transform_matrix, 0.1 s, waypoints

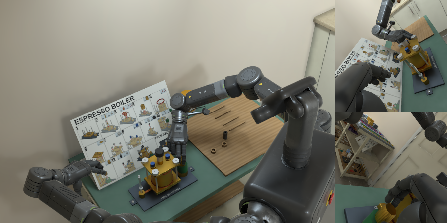R 459 -147 91, -19 36 -91, -42 81 41, 32, tips 15 23 124, 24 71 126, 7 70 125, -10 41 65, -21 39 59. L 596 194 209, -3 -28 -96, 10 95 -28, 96, tips 15 12 123, 21 -106 124, 4 -106 125, -13 -107 122, -28 -104 102. Base. Camera -147 727 1281, 45 -60 -66, -83 -56 -6
right matrix: -0.888 -0.421 -0.187 0.459 -0.460 0.811 0.361 -0.147 0.000 0.407 -0.914 0.091; gripper: 0.032; thumb: 0.015 0.023 0.124; index: 0.024 0.071 0.126; middle: 0.007 0.070 0.125; ring: -0.010 0.041 0.065; little: -0.021 0.039 0.059
left matrix: -0.995 0.097 -0.033 0.596 0.102 0.954 -0.282 0.194 0.004 -0.283 -0.959 0.209; gripper: 0.096; thumb: 0.015 0.012 0.123; index: 0.021 -0.106 0.124; middle: 0.004 -0.106 0.125; ring: -0.013 -0.107 0.122; little: -0.028 -0.104 0.102
base: 0.000 0.000 0.000

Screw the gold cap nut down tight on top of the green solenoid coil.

right matrix: -0.888 -0.419 -0.188 0.459 -0.460 0.812 0.360 -0.146 0.002 0.406 -0.914 0.091; gripper: 0.022; thumb: 0.015 0.028 0.124; index: 0.024 0.065 0.126; middle: 0.007 0.065 0.125; ring: -0.010 0.040 0.066
left matrix: -0.995 0.089 -0.035 0.596 0.095 0.955 -0.281 0.194 0.008 -0.283 -0.959 0.208
